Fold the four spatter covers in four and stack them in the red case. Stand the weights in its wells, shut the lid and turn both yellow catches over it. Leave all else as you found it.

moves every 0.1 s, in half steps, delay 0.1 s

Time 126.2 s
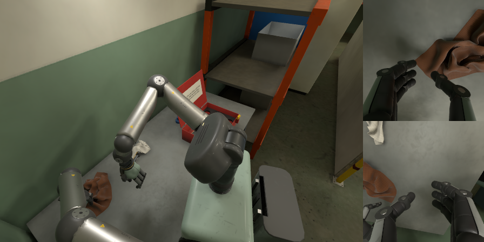C543 R436699353501600500597499475035t500473645i523525646m500525647r477525646e473597410 L374735331500600499506501600030t500525645i523477647m500477647r477477647e426635284

L502542499
L502536499
L504530498
L503522497
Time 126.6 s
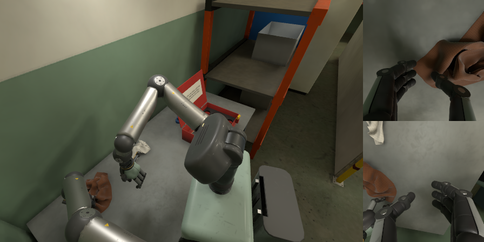C543 R436699353501600500597499475035t500473645i523525646m500525647r477525646e474597410 L374744331500600499506501600030t500525645i523477647m500477647r477477647e427642287

hold
L504502498
hold
hold
hold
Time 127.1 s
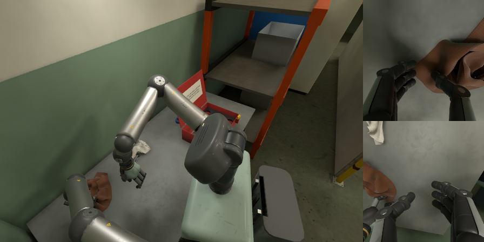C543 R436699353501600500597499475035t500473645i523525646m500525647r477525646e474597410 L374746331500600499506501600030t500525645i523477647m500477647r477477647e427643287

L503500497
L503502497
L503504497
L504504498
L504506498
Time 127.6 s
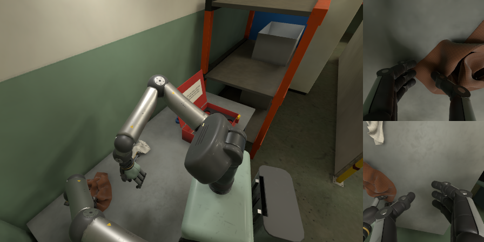C543 R436699353501600500597499475035t500473645i523525646m500525647r477525646e474597410 L374747331500600499506501600030t500525645i523477647m500477647r477477647e428644287

L504504498
L503504497
L503504497
hold
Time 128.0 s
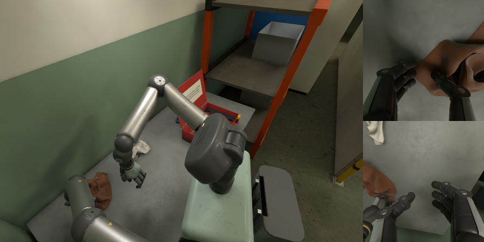C543 R436699353501600500597499475035t500473645i523525646m500525647r477525646e474597410 L374748331500600499506501600029t500525645i523477647m500478647r477477647e428645288

L503504497m500499500
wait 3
L505504496t500497500i500504500m500503500r500504500
L505506496498500501500t500495500i500506500m500504501r500506500
hold
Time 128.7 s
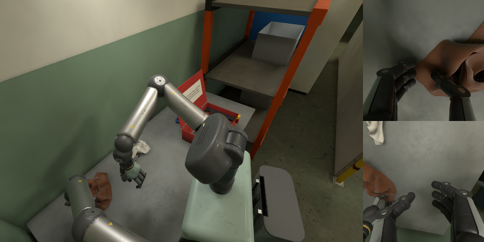C543 R436699353501600500597499475035t500473645i523525646m500525647r477525646e473597410 L374748331500600499506501600028t500524645i523478647m500478646r477478647e428645288

Lt500495500i500506500m500504500r500506500
L504504494t500495500i500506500m500505500r500506500
Lt500495500i500506500m500505500r500506500
L502506495t500495500i500506499r500506499
